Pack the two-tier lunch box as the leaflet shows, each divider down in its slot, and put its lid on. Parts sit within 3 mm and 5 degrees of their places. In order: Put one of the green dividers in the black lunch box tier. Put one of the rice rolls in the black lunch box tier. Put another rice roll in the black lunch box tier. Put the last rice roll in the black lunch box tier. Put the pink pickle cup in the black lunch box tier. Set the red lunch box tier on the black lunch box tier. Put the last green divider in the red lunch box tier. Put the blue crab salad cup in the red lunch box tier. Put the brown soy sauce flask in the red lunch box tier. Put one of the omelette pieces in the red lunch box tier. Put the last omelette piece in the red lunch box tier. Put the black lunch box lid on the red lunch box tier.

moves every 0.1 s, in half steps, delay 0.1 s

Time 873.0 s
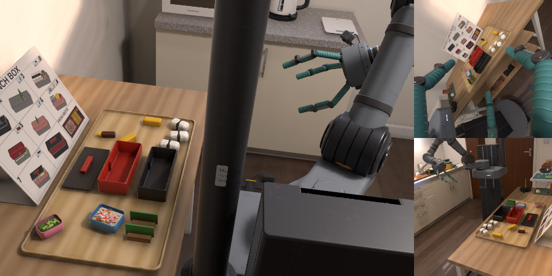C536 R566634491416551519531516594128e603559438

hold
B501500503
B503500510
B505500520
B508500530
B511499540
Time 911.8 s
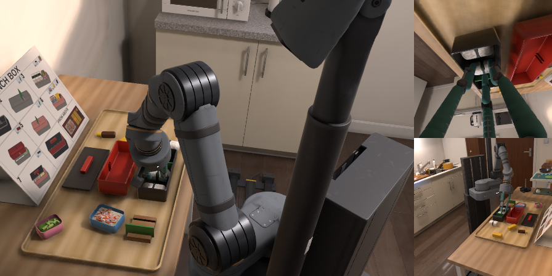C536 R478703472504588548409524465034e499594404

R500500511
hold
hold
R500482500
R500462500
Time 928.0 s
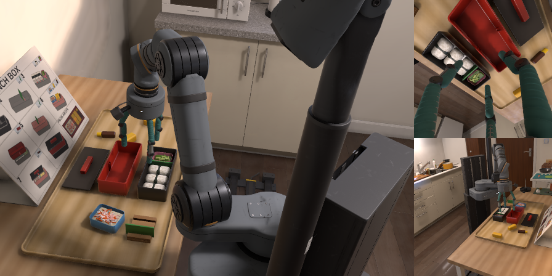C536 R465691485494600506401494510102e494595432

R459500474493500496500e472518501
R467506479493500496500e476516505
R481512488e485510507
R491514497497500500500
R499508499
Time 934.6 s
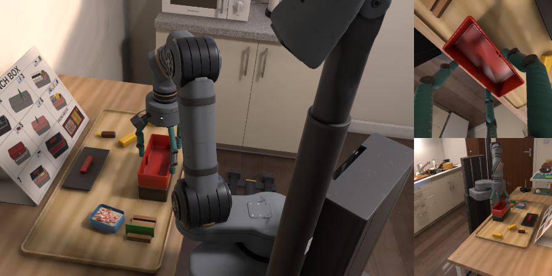C536 R483692476500600500400500509113e500591426

hold
hold
hold
hold
hold
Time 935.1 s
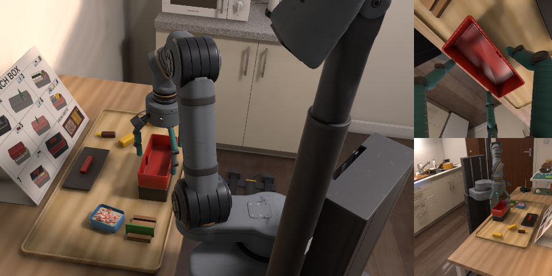C536 R483692476500600500400500509127e500591426

R500494500
R500482500
R500468500500502500500
R499454499
R497454489500506500460
R495466470500510500460
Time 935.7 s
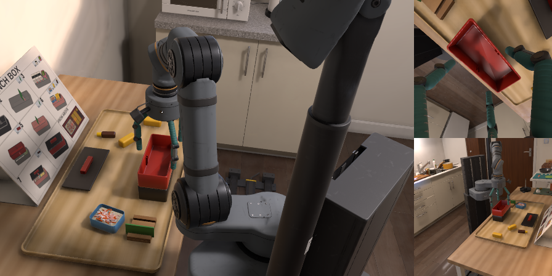C536 R482684476500600501401500510127e502589422

R492482448500514500460
R489498431499518499460
R486508422499522499460
R486510420500522500460
R486510417500522500460
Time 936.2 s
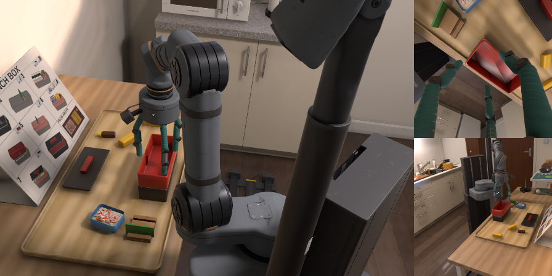C536 R479682459500600501404500527090e504587407

R486512417497522500460
R484512418497522500460
R486512420500522500460
R487512418500522500468
R486516420500522500500
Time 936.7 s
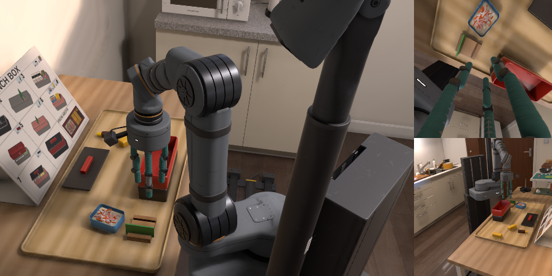C536 R475685437500600501411499546045e509586392

R486524431497520500500
R491534446497516500500
R495536468499510501500
R498530484
R499518496500502500500
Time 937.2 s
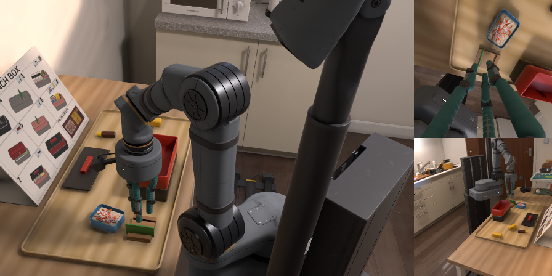C536 R473693422500600500419500559026e509587389

R500508500500502500500
hold
hold
hold
R496510499
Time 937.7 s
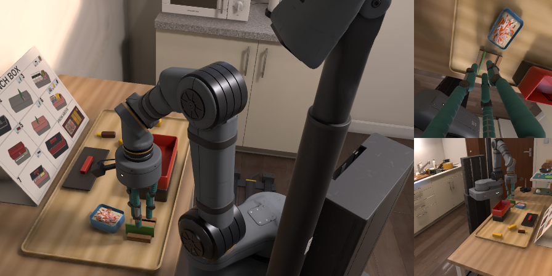C536 R473695422500600500420500559026e509587389

R494522497500498500500
R496532499
R499534499
R500528500499500501500
R501518499
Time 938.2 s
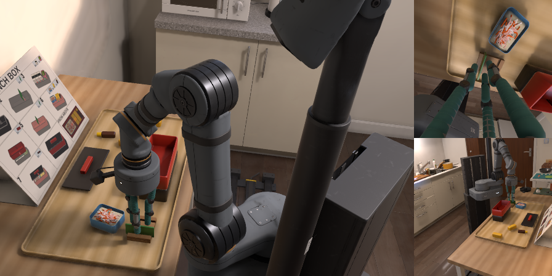C536 R472701422500600500419500559026e505588392

R500508500
R500502500
hold
R500500500500500500474
hold
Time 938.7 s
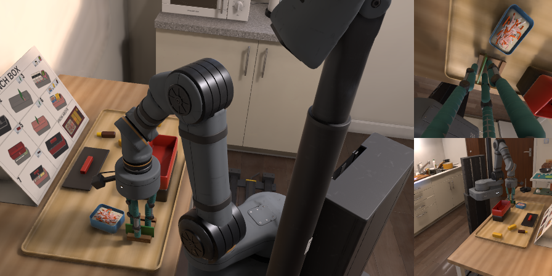C536 R472703422500600500419500559026e504588394

hold
hold
hold
hold
hold
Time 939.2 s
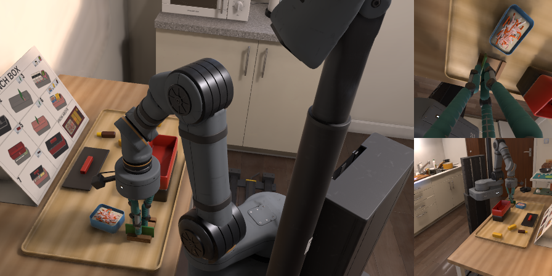C536 R472703422500600500419500559009e504588394

hold
R500484500
R500464503
R502440513503496500500
R503426525504494499500
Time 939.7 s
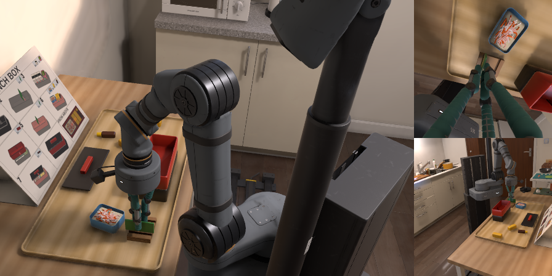C536 R472696423499600501418499558009e508587390

R507428551507490498500
R508442578507486498500
R510456596508486500500
R512466603511484500500
R512470603511484500500
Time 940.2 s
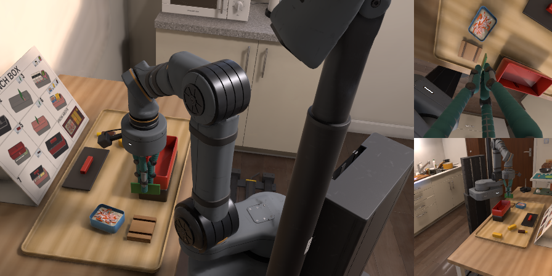C536 R475681443498600508412495547009e510586393

R513472602511484500500e479502539
R513472602511484500500
R512474597514484500500
R510488590513486501500
R508506575510488501500
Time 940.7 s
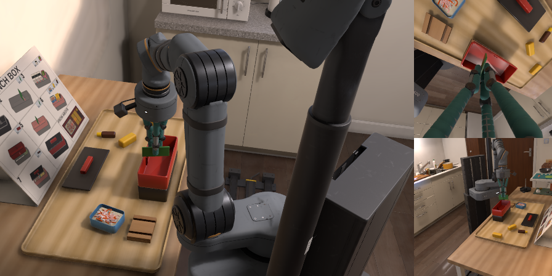C536 R478674470496598517406491533009e505587405

R505520547507492501500
R502526518506496500500
R500518503
hold
R500500500
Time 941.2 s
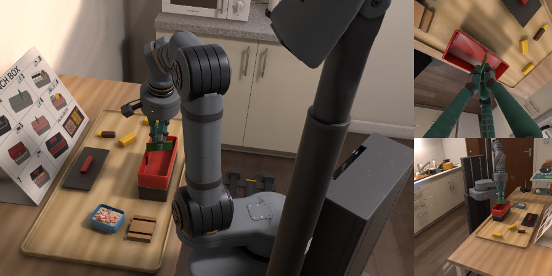C536 R479679476495598521405489529009e504588409

hold
hold
R501506499499500501500
R501512499
R500514500
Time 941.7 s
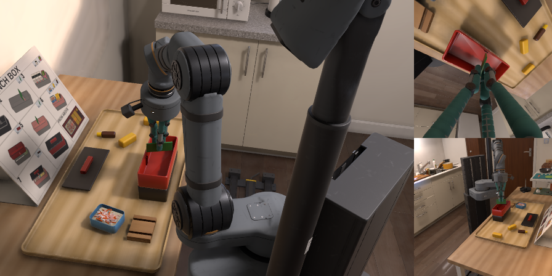C536 R479680476495598520405489529009e504588410

R499514499
R499512499500504500500
R500508500500512500500
R500508500500524500500
R499508501500532500500
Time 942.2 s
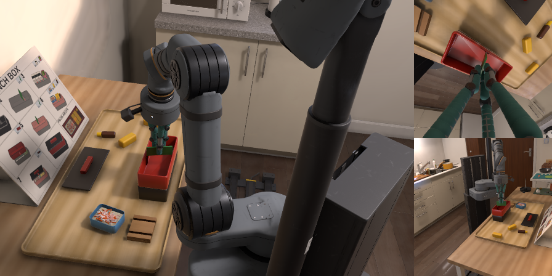C536 R479683476497598520408489538009e503588411

R499508501500534500500
R500508500500530500500
R500506500500518500500
R499506499
hold
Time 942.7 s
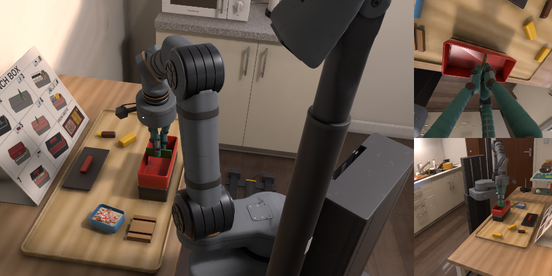C536 R478685476501598520418489556009e501589412

R500504497
R501504496
R500504494
R500504497493500502500
R500504500486500500500
